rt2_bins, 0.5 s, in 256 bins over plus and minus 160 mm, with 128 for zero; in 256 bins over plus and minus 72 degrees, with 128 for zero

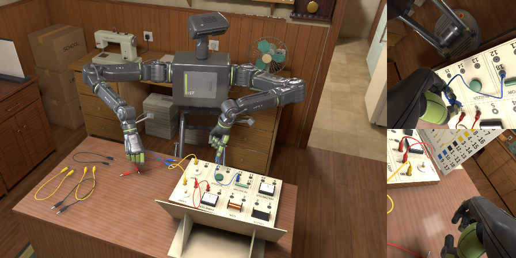R 448 -243 891, -5 4 -100, 92 40 -3, 12, tips 17 27 106, 17 66 108, 7 43 74, -10 40 66, -21 39 60. L 429 103 941, 58 -18 -79, 81 14 56, 0, tips 15 -36 124, 16 -57 125, 7 -45 63, -10 -43 56, -22 -42 51. Base. Camera 1494 65 1827, -81 -6 -58, -8 100 1

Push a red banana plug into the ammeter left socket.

0 121 51 78 126 124 126 223 128 128 128 128 128 128 128 128 128 128 128 128 128 128 128 132 196 126 136 154 191 255 128 128 128 128 128 128 128 128 128 128 128 128 128 128 128 128 128 128
